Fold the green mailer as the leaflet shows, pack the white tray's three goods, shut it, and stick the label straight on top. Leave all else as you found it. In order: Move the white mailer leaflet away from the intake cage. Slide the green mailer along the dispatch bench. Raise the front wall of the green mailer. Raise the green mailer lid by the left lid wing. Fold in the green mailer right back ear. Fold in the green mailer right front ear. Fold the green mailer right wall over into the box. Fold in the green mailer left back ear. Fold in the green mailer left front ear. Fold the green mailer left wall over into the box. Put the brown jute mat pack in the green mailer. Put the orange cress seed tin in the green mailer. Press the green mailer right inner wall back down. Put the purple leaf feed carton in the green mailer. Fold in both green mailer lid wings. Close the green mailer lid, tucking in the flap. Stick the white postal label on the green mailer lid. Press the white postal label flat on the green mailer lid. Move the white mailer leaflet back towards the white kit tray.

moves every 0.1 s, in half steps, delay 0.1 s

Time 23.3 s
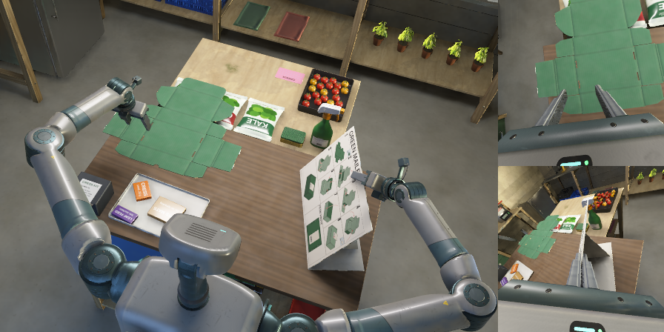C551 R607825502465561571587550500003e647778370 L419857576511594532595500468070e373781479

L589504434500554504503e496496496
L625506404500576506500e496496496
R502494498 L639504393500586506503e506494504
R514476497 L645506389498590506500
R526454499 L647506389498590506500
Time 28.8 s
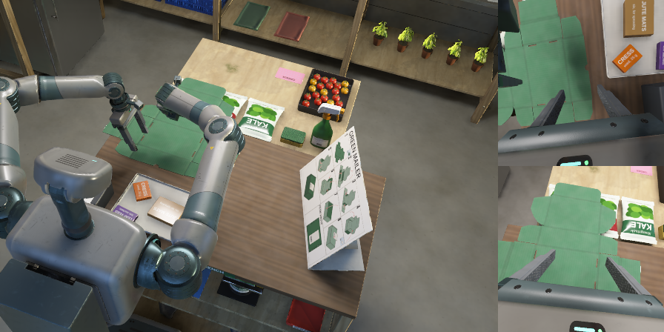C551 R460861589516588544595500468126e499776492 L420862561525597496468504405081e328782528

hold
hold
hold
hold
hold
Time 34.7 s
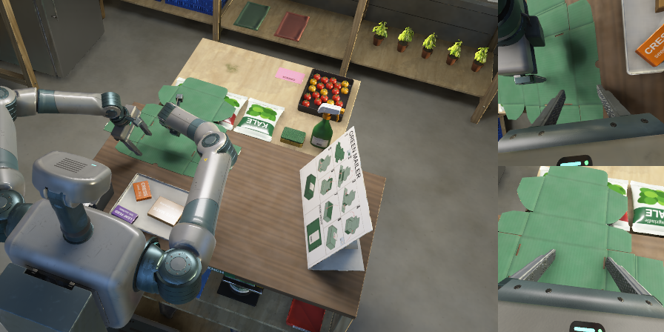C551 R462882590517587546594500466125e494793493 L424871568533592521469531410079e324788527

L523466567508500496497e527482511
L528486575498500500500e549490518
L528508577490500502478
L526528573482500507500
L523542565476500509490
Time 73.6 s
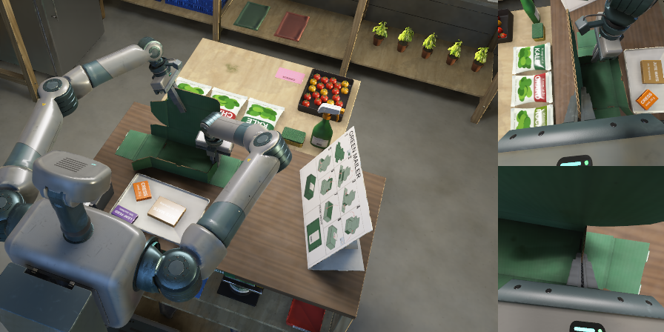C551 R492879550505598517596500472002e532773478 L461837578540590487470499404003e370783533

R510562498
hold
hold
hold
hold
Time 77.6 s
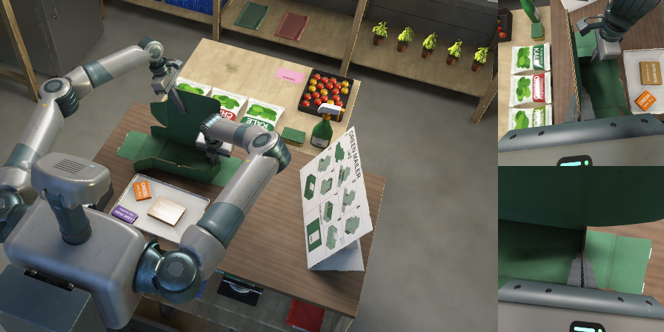C551 R492880550505598517596500470002e531773478 L462837577540590486471498404003e371783533

R502506502500500500511
R500500502502500500500
hold
hold
R498486494
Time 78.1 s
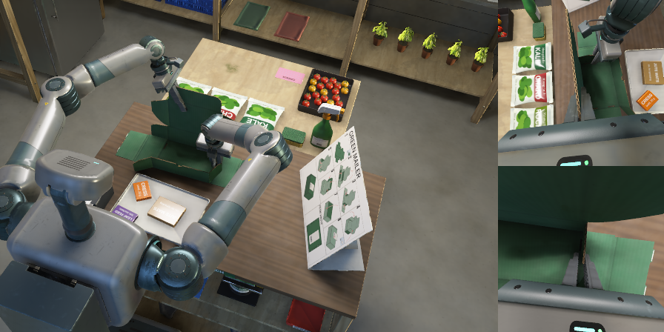C551 R493881551505598517596500471013e532772478 L462837580540590486471498404003e370782533

R504484496496500500500
R508480498492500502500
R508482500490500502500
hold
hold
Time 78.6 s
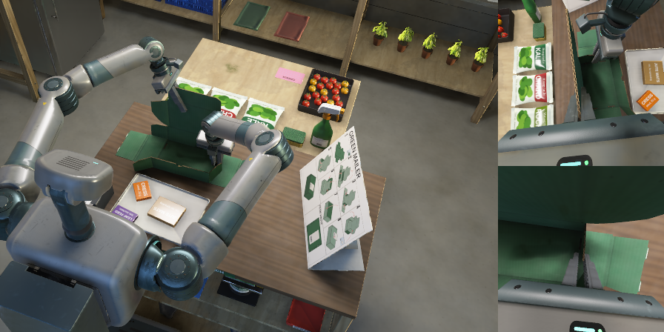C551 R493878550504599514596500470013e532772477 L462837579540590487471499404003e370782533

R500498500500500500487
R500500500
hold
hold
hold
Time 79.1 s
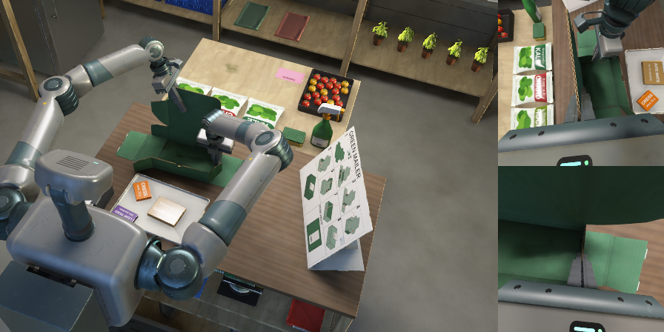C551 R493878550504599514596500471002e532772478 L462837579540590487471499404003e370782533

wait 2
R504508498e494504504
R504518498e492510506
R504528498
R504536500
R506544500
R506552500
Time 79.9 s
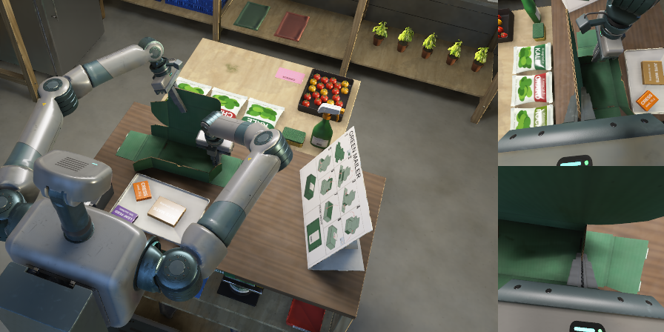C551 R492878550505598517596500471002e532771478 L462837578540591487471499404003e370783533

R508558500
R508562502
R510560502
hold
hold
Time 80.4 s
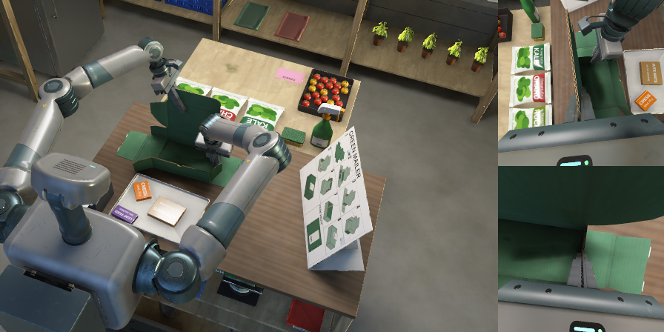C551 R492880550505598519596500471002e531773478 L462837577540590486471498404003e371783533

hold
R506532502494500502500e504532502
R502506502500500500511e514516493
R500502502
R500500502
R496486498
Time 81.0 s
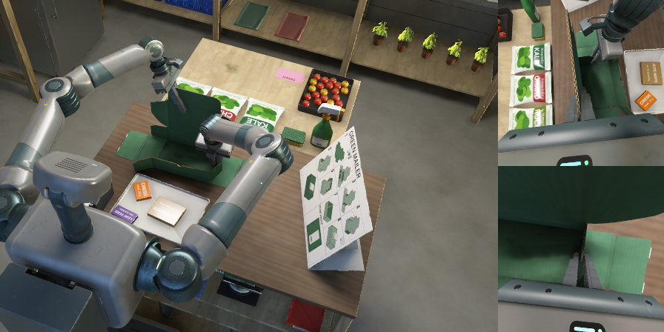C551 R493882551506598518596500471013e533775478 L462837579540590486471498404003e371783533

R496480492
R498458494
R500428498
R502400500
R504392496500500502494e511440481
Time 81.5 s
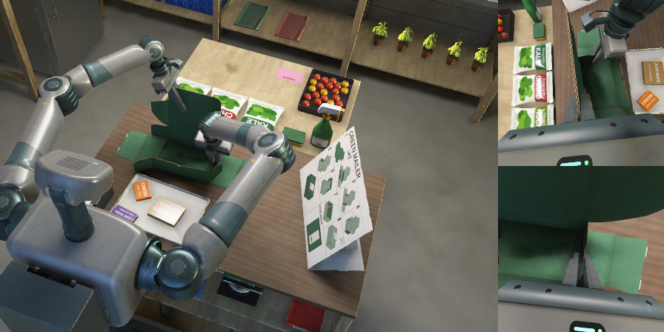C551 R492874550505598519596500471013e535769475 L462837579540591487471499404003e370783533

R509412482496500508500
R518442463491498516495
R529474441483496525500
R537498428479496531500
R535528434481496527500
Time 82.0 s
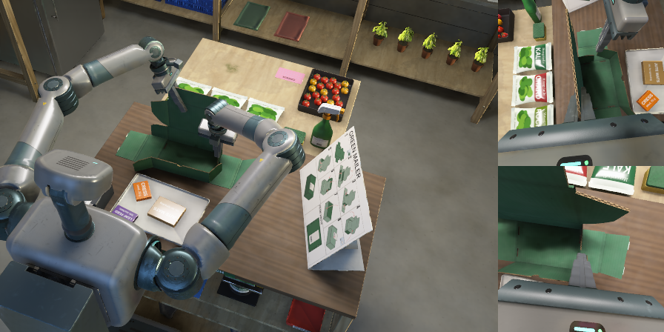C551 R495860544497599514596507471000e544765467 L462837579540591487471499404003e370783533

R526556451487498521500
R513582471e518558495
R505596486e500560510
R502596494498500502500e493556514
R498582500
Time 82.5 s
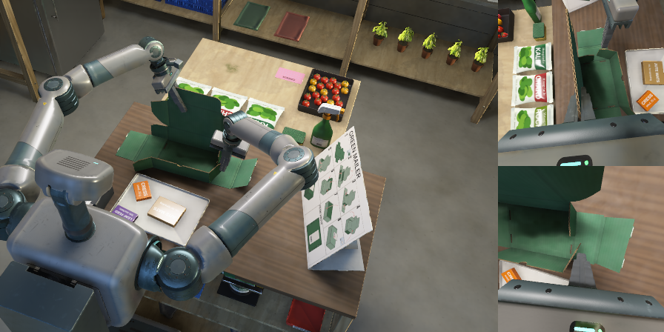C551 R499872537486599507595516472000e549775464 L462837579540590487471499404003e370783533

R483556515
R461530528498500500500
R442512537496500500500
R432504533494500500500
R425502520492498500500e438508547
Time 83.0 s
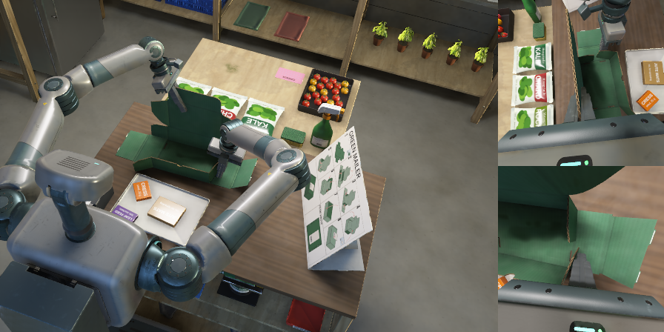C551 R493881540485599505595516472000e542781471 L462837579540590487471499404003e370783533

R424500504492498498500
R427500488
R437500479
R459500480
R483500489
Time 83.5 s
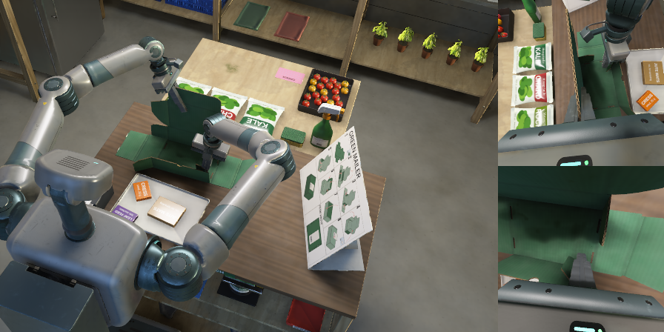C551 R480881540486599501595514472000e535780477 L462837579540590487471499404003e370783533

R528500509502500502500
R571498523504502502500
R605492517510502504500e558506459
R618482502514502505500e581494436
R620464500521504511500e596488417
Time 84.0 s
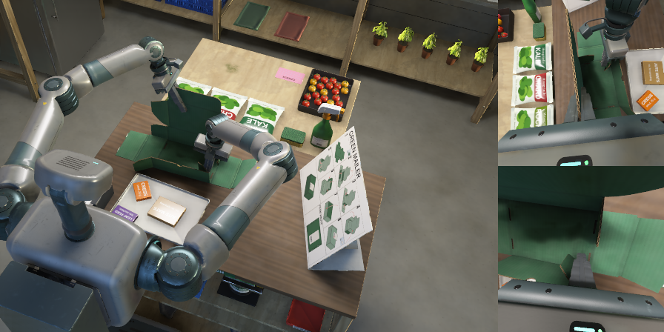C551 R488881542485599504595516472000e542780471 L462837579540590486471498404003e370782533

R616448506525504519500e602496405
R615440512527506525500e599508399
R615440512527504529500e591518399
R616454500522504531500
R619468486518502533500
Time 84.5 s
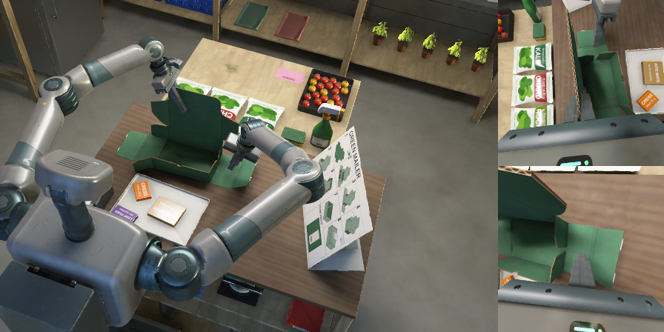C551 R511871543472594521591533473000e561781452 L462837579540591487471499404003e370783533

R617488476514502537500
R611508473512502537500
R587530476512500535500
R559544483509500530500
R534540490507500520500
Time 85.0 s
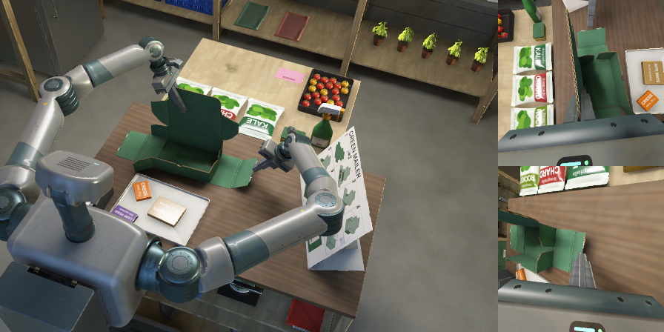C551 R531871539451582529580556476000e570794436 L462837579540591487471499404003e370783533

R516528495
R506514498502500506500
hold
hold
hold
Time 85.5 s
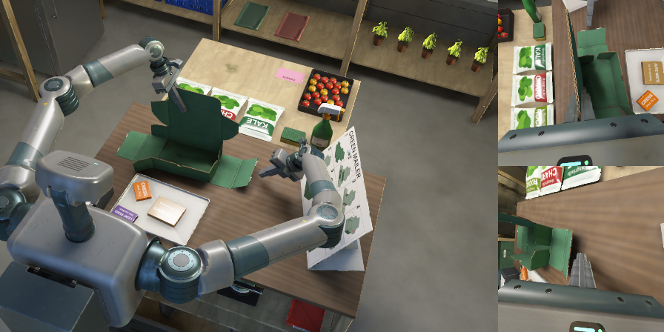C551 R535875538445578531575562478000e570799435 L462837579540590487471499404003e370783533

hold
R486516505e491502516
R470528509
R453524514
R443508517
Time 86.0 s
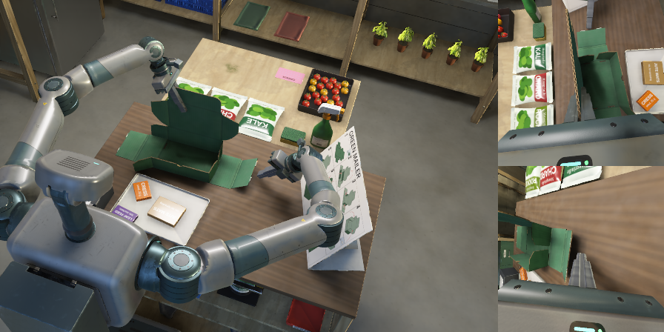C551 R531878539445578531575562478000e569800437 L462837579540590487471499404003e370783533

R443486517
R443470517
R443462517
R441460517500500498500
R443460515498500494500e487466527
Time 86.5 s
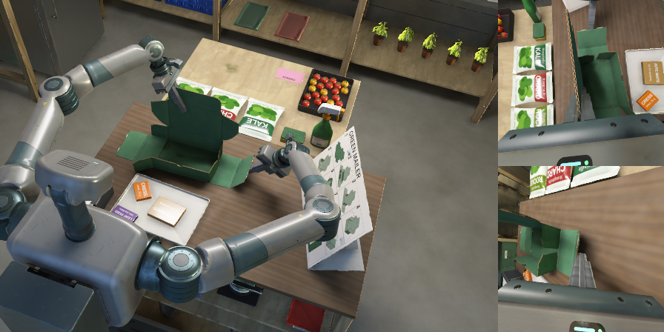C551 R520874542446578531575562478000e568797440 L462837579540590487471499404003e370782533

R443460517498500492500e484458535
R445460517495500488500
R445462517495500486500
R447462517495500482500
R445464517495500478500
